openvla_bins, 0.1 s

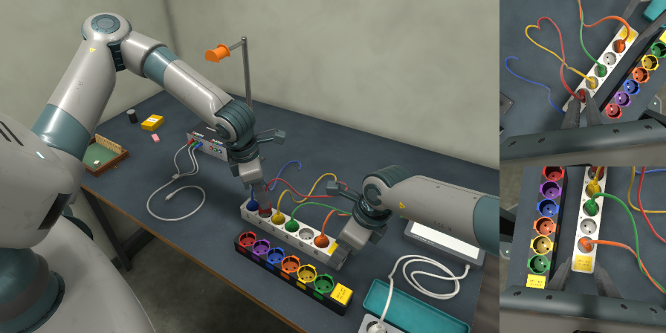R 212 207 764, -13 65 75, 61 -54 58, 50. L 37 92 838, 27 73 63, 12 63 -77, 13. Camera 1490, -7 -77 -64

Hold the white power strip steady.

128 128 128 128 128 128 79 128 129 129 128 128 128 0
